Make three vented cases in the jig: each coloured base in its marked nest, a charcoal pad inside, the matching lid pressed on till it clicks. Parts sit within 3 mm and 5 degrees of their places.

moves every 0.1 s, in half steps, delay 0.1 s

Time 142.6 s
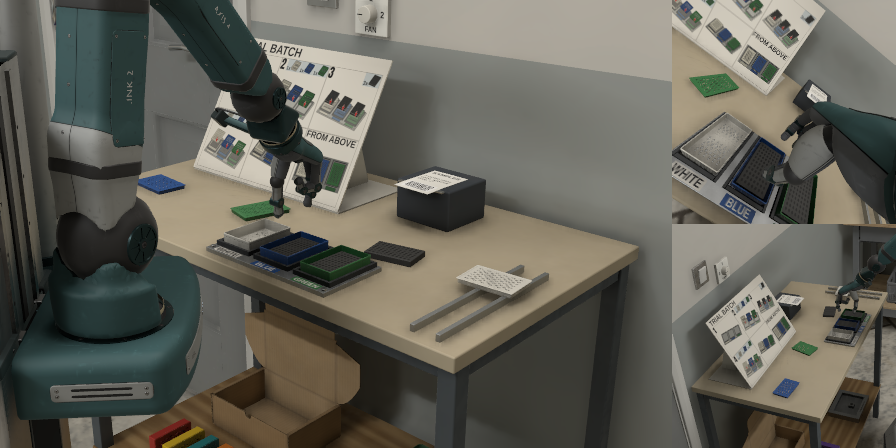C521 R483621595488599511568500574032t515515625i515579626m506544575e438513508

hold
hold
hold
B500500498
B500500490
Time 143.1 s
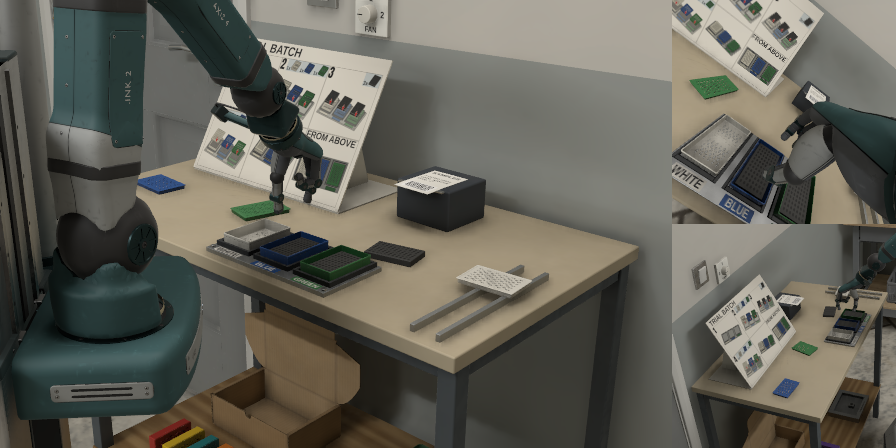C521 R483620595488599511568500574032t515515625i515579626m506544575e438513507

B500500479
R501500498 B500500467
B500500457
R501500498 B500500448
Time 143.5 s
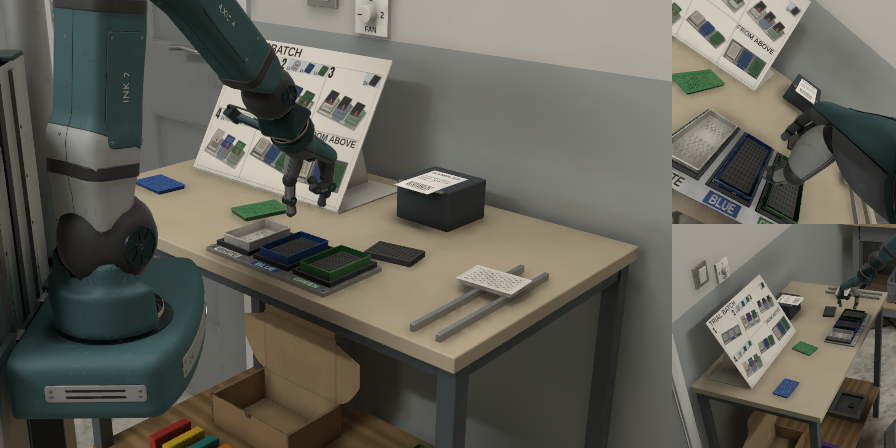C521 R490620590489599511573500568032t515515625i515579626m506544575e438513506

B500500441
B500500434
B500500428
R501500498 B500500424
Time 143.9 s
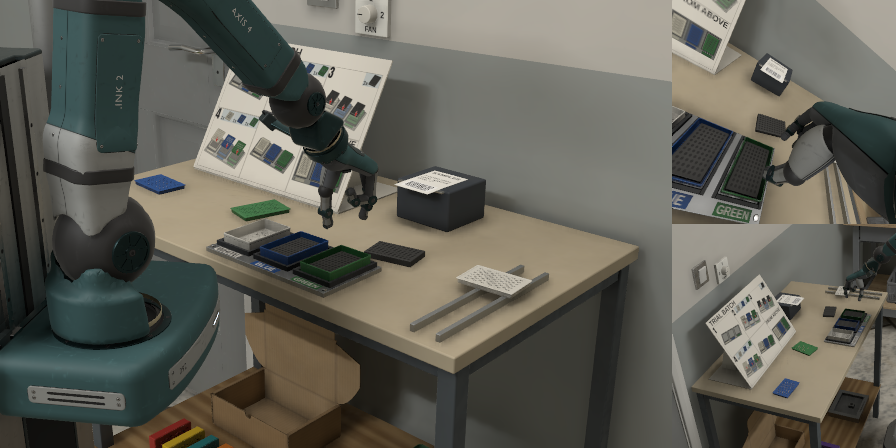C521 R506620575492599513584500554032t515515625i515579626m506544575e439513502

R501500498500500500500 B500500422
B500500422
B500500422
B500500424
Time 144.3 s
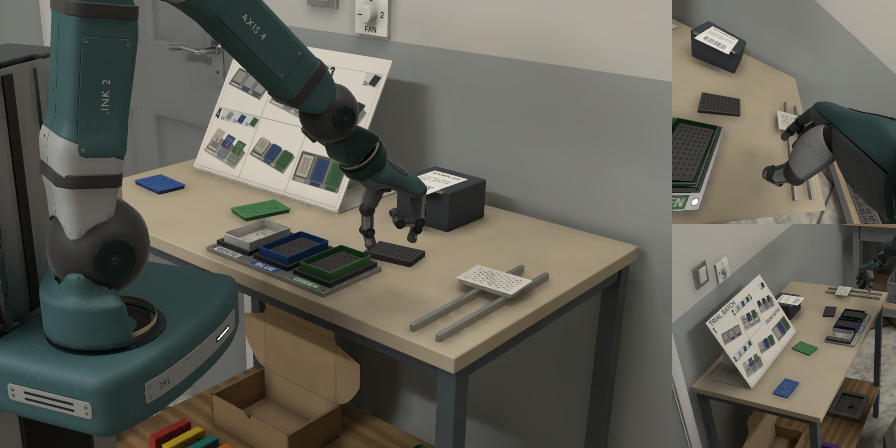C521 R522620552495599515595500532032t515515625i515579626m506544575e439513497

B500500429
B500500434
B500500441
B500500450
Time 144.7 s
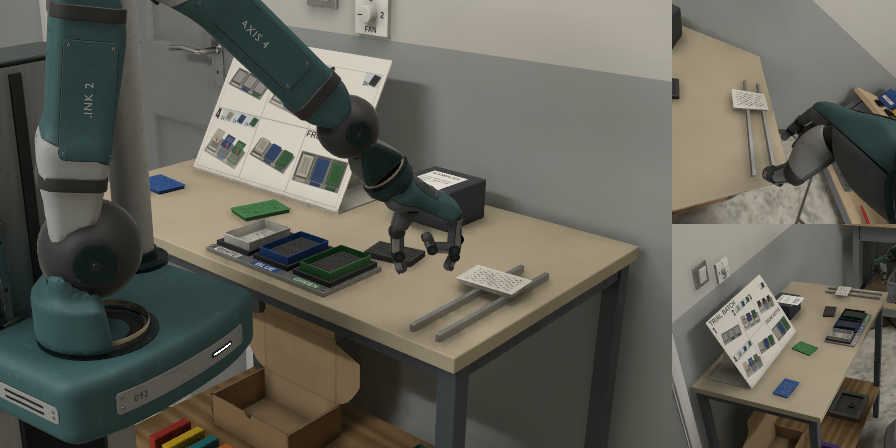C521 R531620527498599515600500510032t515515625i515579626m506544575e438513492

R500498500 B500500459
B500500469
R500500500 B500500480
R499500502 B500500491
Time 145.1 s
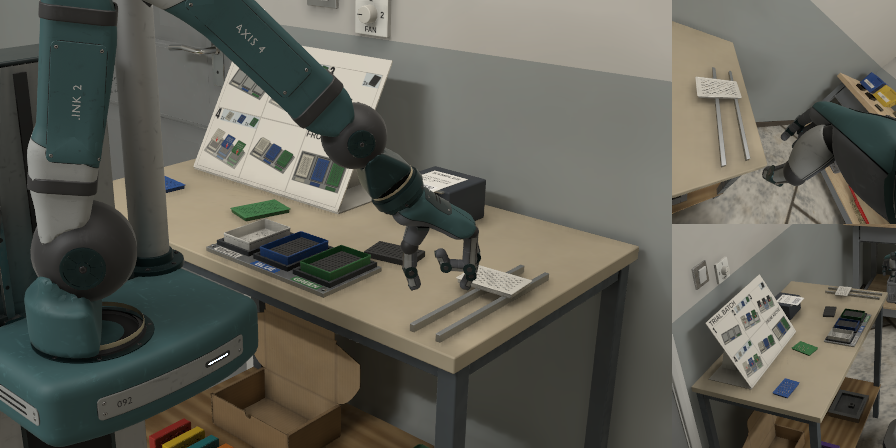C521 R534620515500599516600500500032t515515625i515579626m506544575e437513490

B497500498
B489500500
B480500501
B471500501
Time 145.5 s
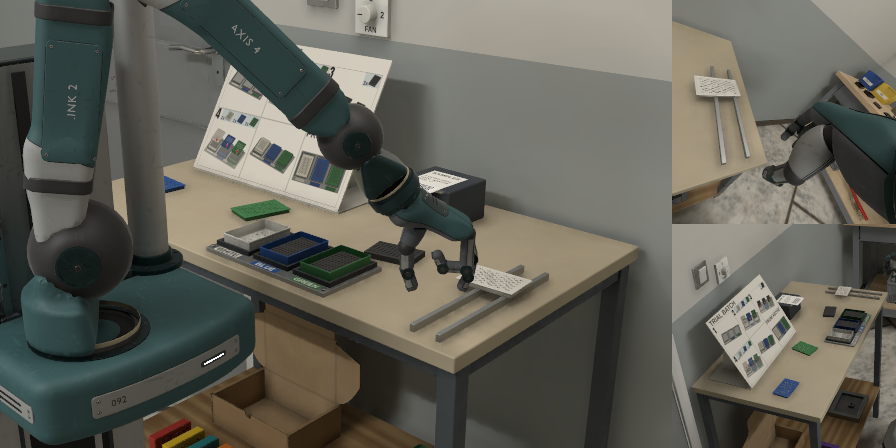C521 R531620517500599516600500499032t515515625i515579626m506544575e436513491

B463500501
B456500500
B449500500
B443500500
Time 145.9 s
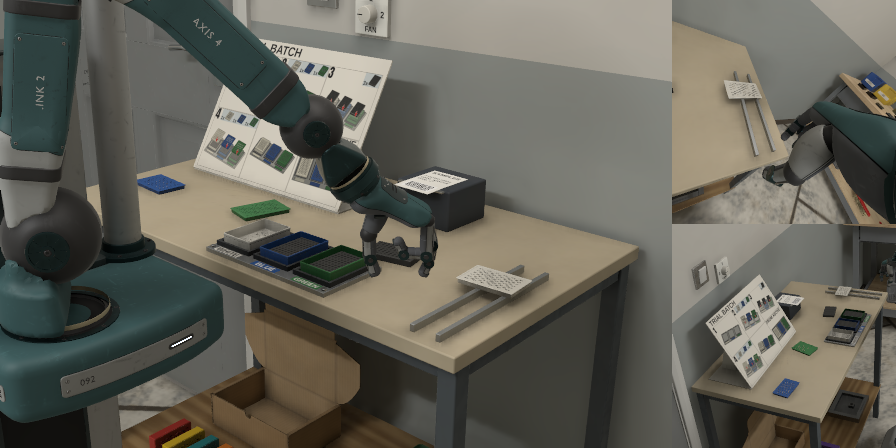C521 R519620529500599516600500500032t515515625i515579626m506544575e425513502

B438500500
B434500500
B432500500
R500500500 B431500500
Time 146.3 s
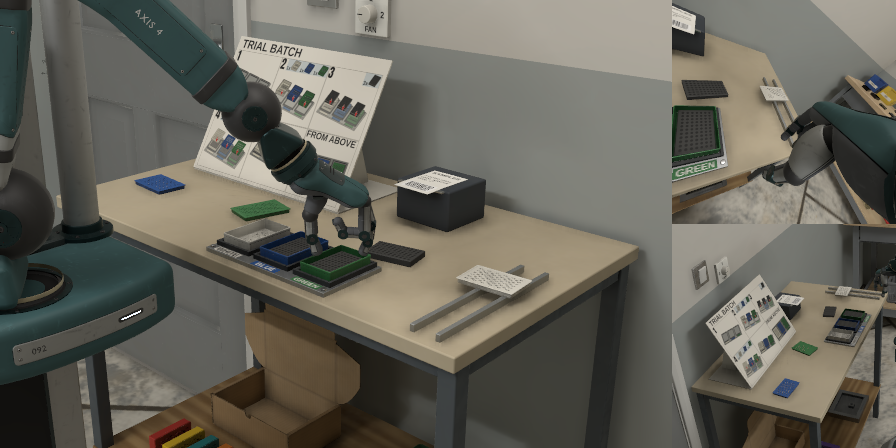C521 R499620548500599516600500500032t515515625i515579626m506544575e405513520

B431500500
B431500500
B434500500
B437500500
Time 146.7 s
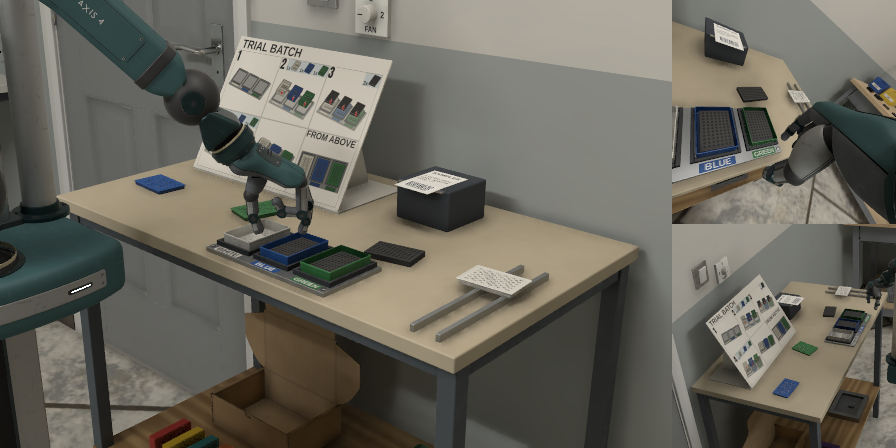C521 R477620569500599516600500500032t515515625i515579626m506544575e384513541

B442500500
B448500499
B454500500
B461500500
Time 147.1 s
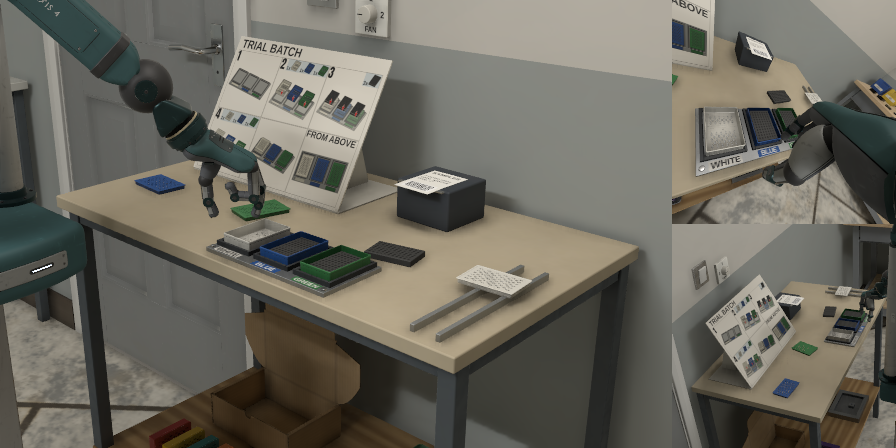C521 R458620587500599516600500499032t515515625i515579626m506544575e362513561

B469500500
B478500500
B488500500
hold
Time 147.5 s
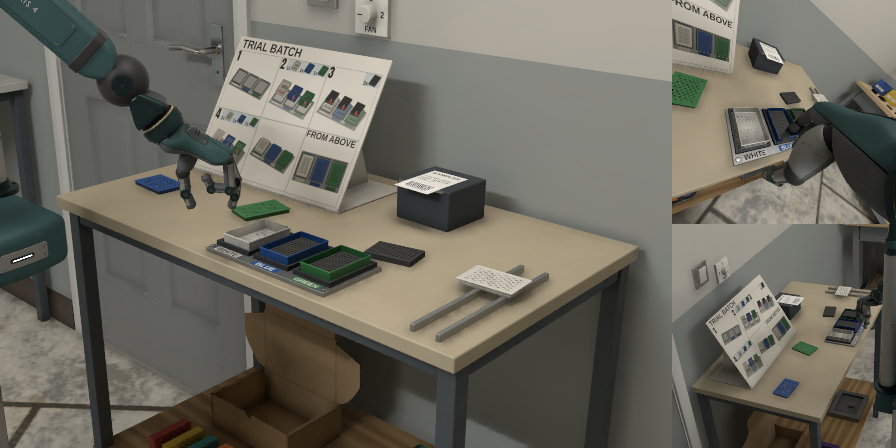C521 R450620594500599516600500499032t515515625i515579626m506544575e355513568

hold
hold
hold
hold
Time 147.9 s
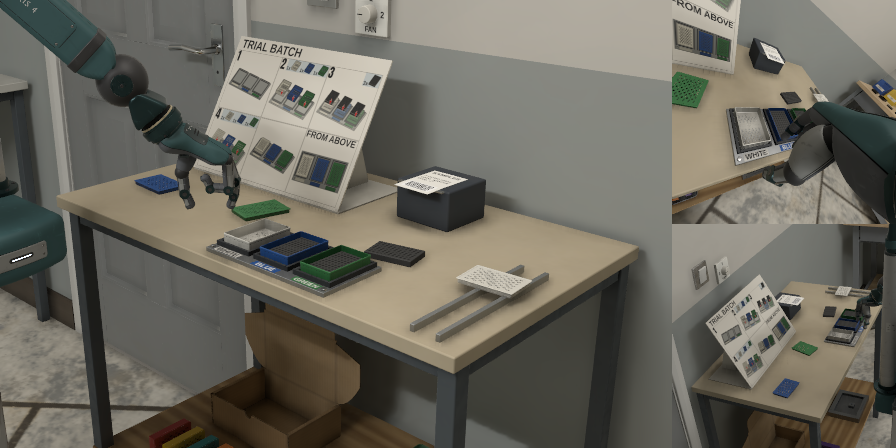C521 R450620594500599516600500499032t515515625i515579626m506544575e354513568

hold
R521504499504506495500t500497500i500503500
R544506499508512493500t500494500i500506500
R558508497509514492500
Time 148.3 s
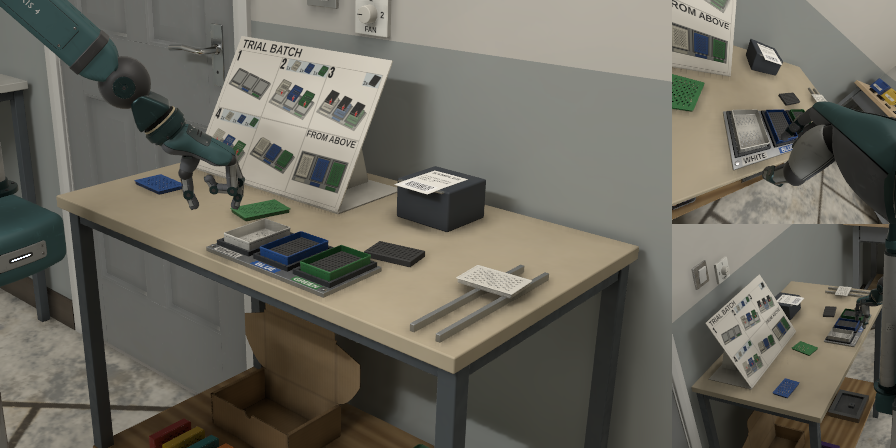C521 R455620594503598519600498495035t515512625i515581626m506544575e358513569

R558508497510514490500t500495500i500505500
R558508497510514490500t500495500i500504500
R559508496511514493500t500494500i500506500
R559510496511514496500t500495500
